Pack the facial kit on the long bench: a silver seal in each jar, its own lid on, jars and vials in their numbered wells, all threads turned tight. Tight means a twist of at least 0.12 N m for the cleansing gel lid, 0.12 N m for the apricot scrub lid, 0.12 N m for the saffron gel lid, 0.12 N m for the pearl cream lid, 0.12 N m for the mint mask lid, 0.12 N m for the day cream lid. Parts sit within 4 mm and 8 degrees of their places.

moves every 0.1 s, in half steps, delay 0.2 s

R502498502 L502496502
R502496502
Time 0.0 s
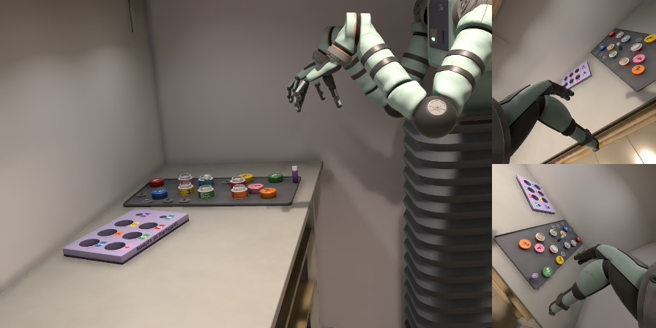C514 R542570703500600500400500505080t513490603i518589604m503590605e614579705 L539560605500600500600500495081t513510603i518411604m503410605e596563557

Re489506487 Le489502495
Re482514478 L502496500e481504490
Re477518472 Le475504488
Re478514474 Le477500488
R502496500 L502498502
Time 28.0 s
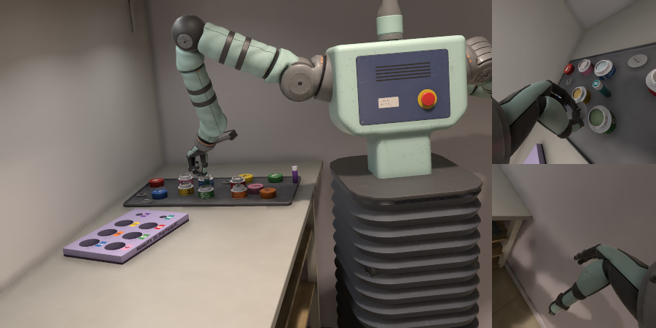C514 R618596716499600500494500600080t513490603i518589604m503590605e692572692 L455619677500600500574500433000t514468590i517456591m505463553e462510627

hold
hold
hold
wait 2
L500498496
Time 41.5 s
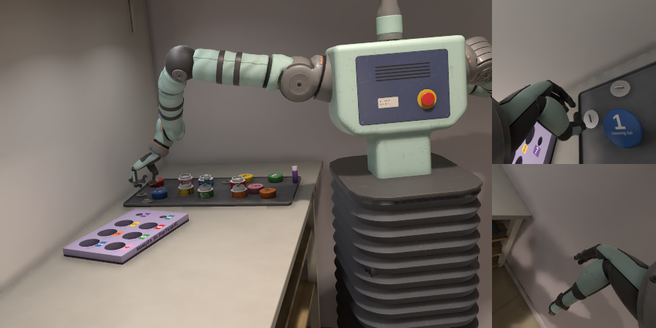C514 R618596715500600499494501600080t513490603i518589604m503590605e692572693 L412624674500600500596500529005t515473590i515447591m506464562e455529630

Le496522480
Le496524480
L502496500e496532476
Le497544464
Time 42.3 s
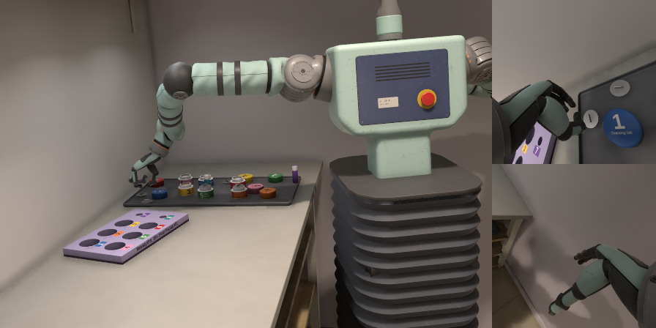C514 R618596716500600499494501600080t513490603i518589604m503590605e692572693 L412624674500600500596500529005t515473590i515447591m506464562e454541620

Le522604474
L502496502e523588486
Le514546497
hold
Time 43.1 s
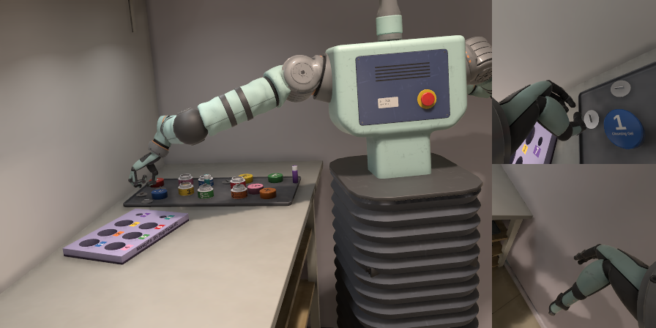C514 R618596715500600499494501600080t513490603i518589604m503590605e692572693 L412624674500600500596500529005t515473590i515447591m506464562e459567610

L500500500500518500500
L500504500500542500500
L500510498500570500500
L500512498502586500500
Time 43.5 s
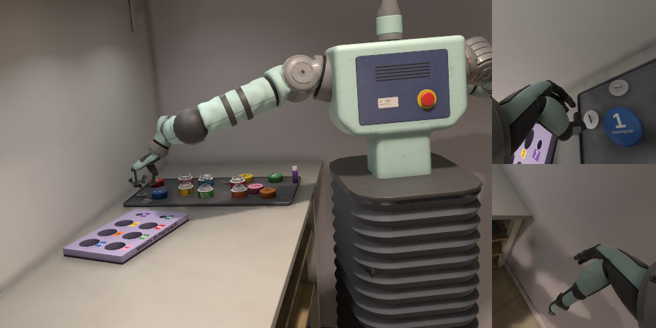C514 R618596716500600499494501600080t513490603i518589604m503590605e692572693 L412625674500600500597500523005t515473590i515447591m506464562e459567609

L502512498502592500500
L502512498500596500500
L504514500502596498500
L502512500502588498500e488450505
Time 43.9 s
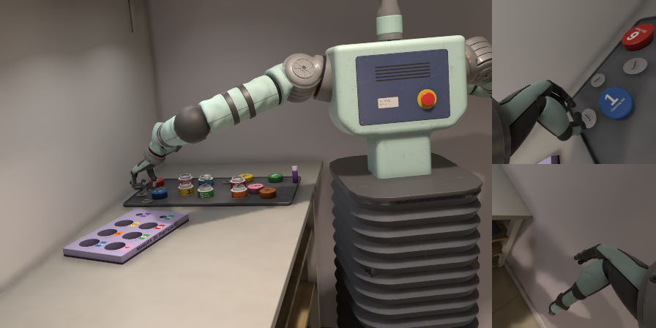C514 R618596715500600500494501600080t513490603i518589604m503590605e692572693 L411628674500600499593500463005t515473590i515447591m506464562e461564599

L498508498502578502500e495490509
L496508498502564502500e509546505
L500514500502540500500e511554507
L504516500502520500500
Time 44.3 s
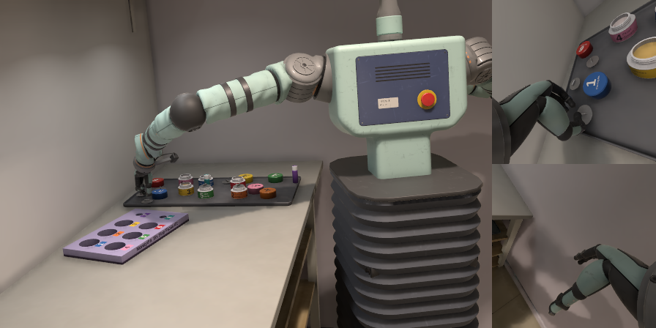C514 R618596716500600499494501600080t513490603i518589604m503590605e692572693 L411631674500600499550499414005t515473590i515447591m506464562e460557598

L504510498
L502504500
L502500498
hold
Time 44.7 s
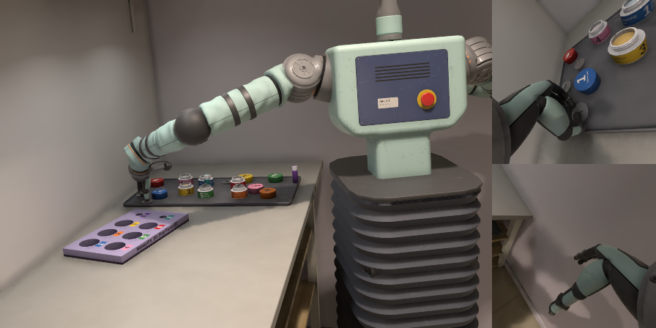C514 R618596715500600499494501600080t513490603i518589604m503590605e692572693 L411635674500600500533500405005t515473590i515447591m506464562e461566599

hold
L502498498t500498500
L502500498t500495500i501504500
L502500500
L502500498i500504501
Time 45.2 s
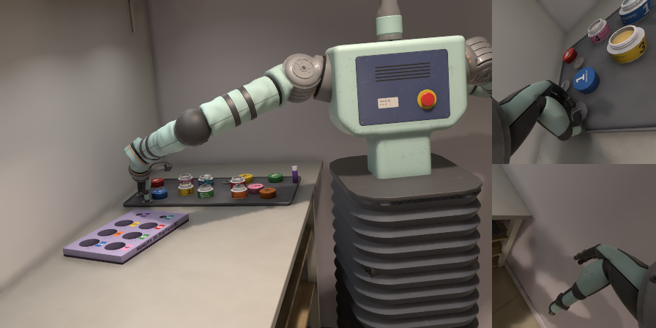C514 R618596715500600499494501600080t513490603i518589604m503590605e692572693 L411636674500600500533500405005t515473590i515447591m506464562e462566600

L502502498t500502500i500504501
Lt500503500i500504501
Li501504500
L502504498i501504500
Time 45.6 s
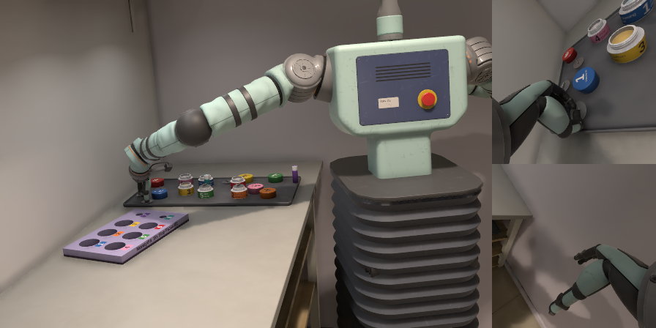C514 R618596715500600499494501600080t513490603i518589604m503590605e692572693 L411636674500600501533501406000t515469590i515452591m506464562e462567600

Lt500498500i499500500
L502500498t500496499i500501499m500500498
L502494498t500495499i500501499m500500497
L502484498i501503499
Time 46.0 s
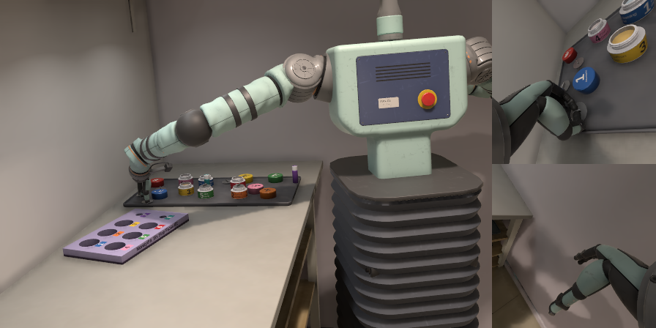C514 R618596715500600499494501600080t513490603i518589604m503590605e692572693 L411636674500600501533501406000t515471590i516456590m506464562e462567600

L506462499500494500500m500500497
L512442503500486500500t500497499m500500497
L531438513500478502500i500504498
L555444525500472500500m500500497
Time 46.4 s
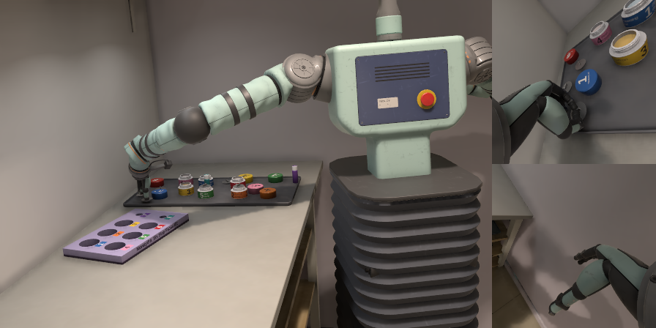C514 R618596716500600499494501600080t513490603i518589604m503590605e692572693 L411632674500600500535500406000t515469590i517456591m506464559e461563599

L576460535500468498500
L584474543500464498500t501496499m500500497
L582482543502464500500
L574488539502468500500m500499498
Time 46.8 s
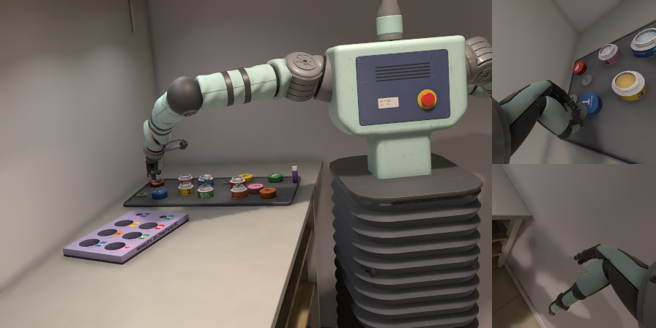C514 R618596715500600499494501600080t513490603i518589604m503590605e692572693 L422621679500600499552500415000t515469590i516457591m506463555e459546598

L557496529502476500500
L540504518502484500500
L521506508
L508504501500496498500
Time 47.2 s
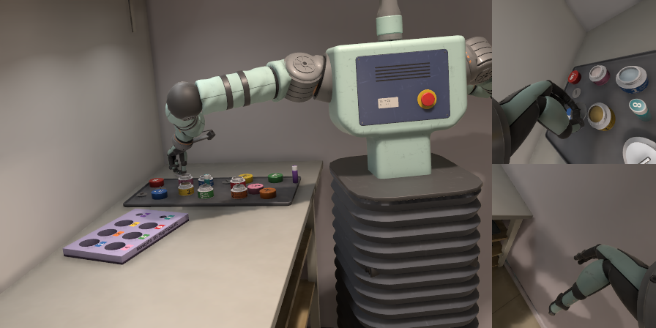C514 R618596715500600499494501600080t513490603i518589604m503590605e692572693 L438620688499600500570501429000t515468590i516456591m506463553e458550601

hold
L502496498500500500500
hold
hold
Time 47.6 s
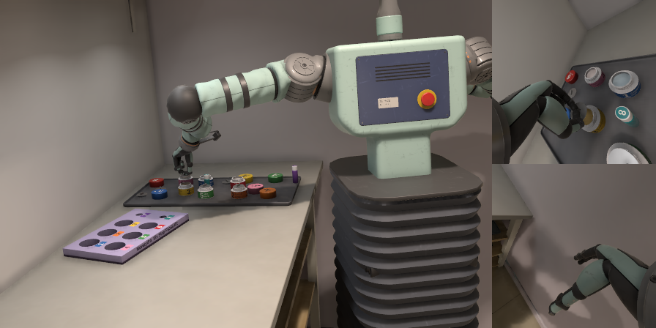C514 R618596715500600499494501600080t513490603i518589604m503590605e692572693 L441621689500600500573500432000t515468590i516456591m506462553e458552603

L498500498
L496506498
L498516498
L500524498
L500522498
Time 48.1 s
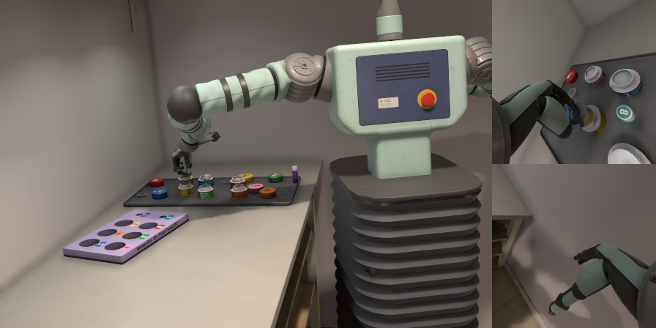C514 R618596715500600499494501600080t513490603i518589604m503590605e692572693 L440623689500600500573500432000t515468590i516456591m506462553e458552603

L502518498
L502510498
L502504500
hold
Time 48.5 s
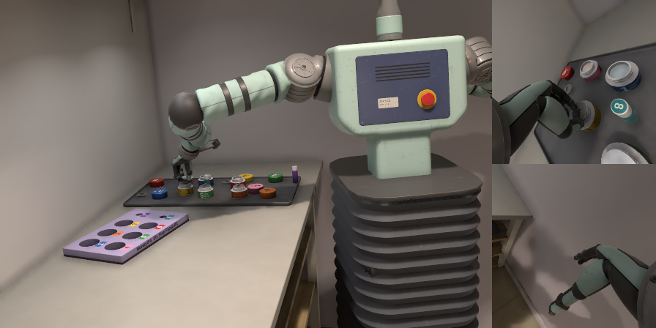C514 R618596715500600499494501600080t513490603i518589604m503590605e692572693 L440628689500600500573500432000t515468590i516456591m506462553e458556603

hold
hold
hold
hold
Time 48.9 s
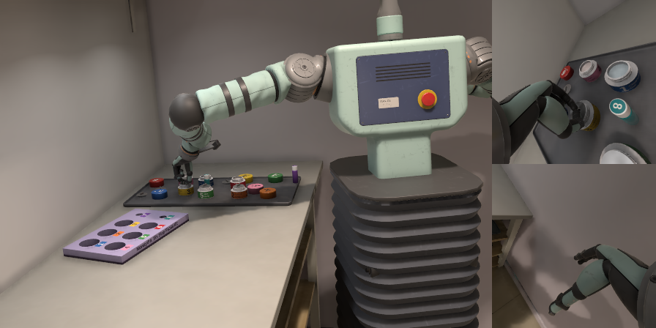C514 R618596715500600499494501600080t513490603i518589604m503590605e692572693 L440628689500600500573500432000t515469590i516457591m506462553e458557604

hold
Lt500497499i501503499
Lt500499500i500501500
L502498496t500501500i500499500
Lt500502500i499498500
Lt500502500i500497500
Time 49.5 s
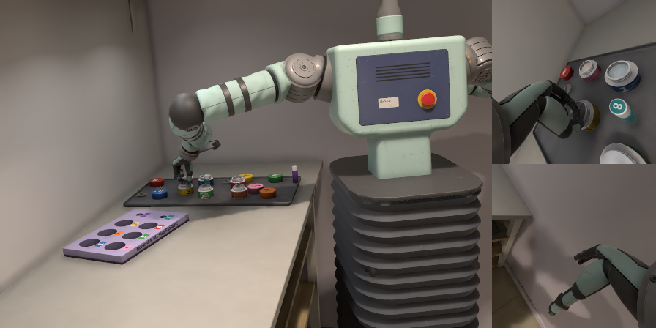C514 R618596715500600499494501600080t513490603i518589604m503590605e692572693 L440628689500600500573500432000t515469590i516457591m506462553e458557604

Lt500503500
Lt500506501i499493501m500500502
Lt500506501i499492501m500500505
Lt500506501i498491502m500502506
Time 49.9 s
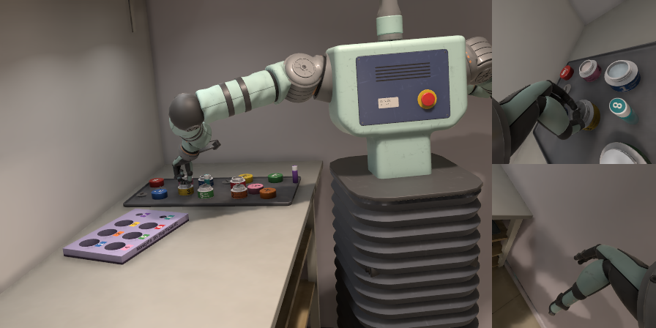C514 R618596715500600499494501600080t513490603i518589604m503590605e692572693 L440628689500600500573500432000t515470590i516455590m506462553e458557603

Lt500505501i499493502m500501506
Li499495501m500500505
L500498498t499500500i500499500
Lt500496499i500504499m499500500
